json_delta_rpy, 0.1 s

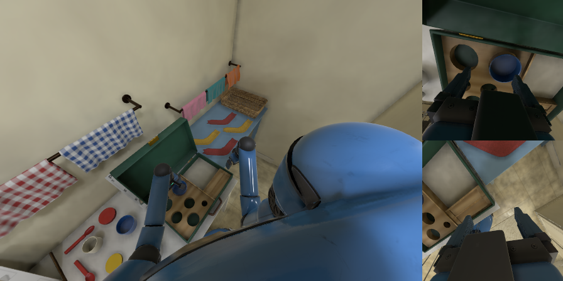R 392 -366 203, 17 0 -99, 0 -100 0, 94. L 467 8 112, 0 -1 -100, 42 -91 1, 94. Base. Head -29 51. Camera 97 -38 925, 55 -31 -78, -49 -87 0

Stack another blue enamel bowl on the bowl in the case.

{"left": {"position": {"x": -8.0, "y": 17.6, "z": 2.0}}}
